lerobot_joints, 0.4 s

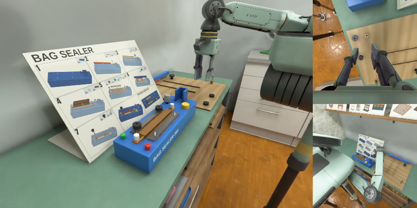R joints 107 103 -66 129 -65 99 -49, 489 -210 129, 1 1 -100, 97 -24 1, 34. Torso joints 607. Base. Camera 323 460 323, 46 -77 -45, -86 -51 0
{"j1.pos": 106.6, "j2.pos": 103.0, "j3.pos": -66.3, "j4.pos": 128.6, "j5.pos": -64.7, "j6.pos": 98.9, "j7.pos": -49.5, "grip.pos": 29, "t1.pos": 606.8, "forward.pos": 0.0, "left.pos": 0.0, "turn_left.pos": 0.0}

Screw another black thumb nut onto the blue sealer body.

{"j1.pos": 114.4, "j2.pos": 101.9, "j3.pos": -69.5, "j4.pos": 126.8, "j5.pos": -68.1, "j6.pos": 98.5, "j7.pos": -96.5, "grip.pos": 29, "t1.pos": 606.3, "forward.pos": 0.0, "left.pos": 0.0, "turn_left.pos": 0.0}
